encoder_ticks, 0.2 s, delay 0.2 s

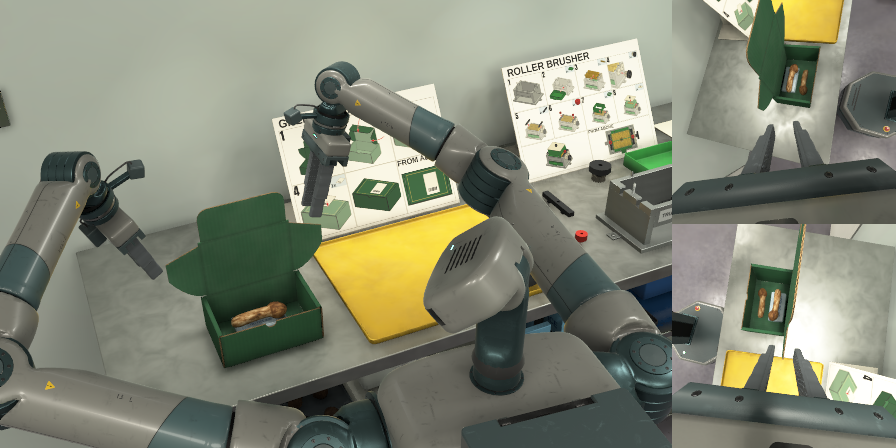R joints 103 -2 -71 46 -82 102 -44, 708 94 1080, -3 26 -97, 99 12 0, 35. L joints -48 112 73 96 -64 88 -35, 576 426 1106, 26 -31 -92, -89 -44 -11, 34. Torso joints 583. Base. Camera -633 371 1947, 81 -19 -56, -26 -96 -5
3221,2022,1244,2567,1112,3204,1549,35,1504,3320,2882,3142,1318,3052,1651,34,583,0,0,2048

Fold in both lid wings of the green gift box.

3221,2021,1243,2564,1111,3203,1546,35,1450,3536,2773,2887,1417,3073,1376,34,583,0,0,2048
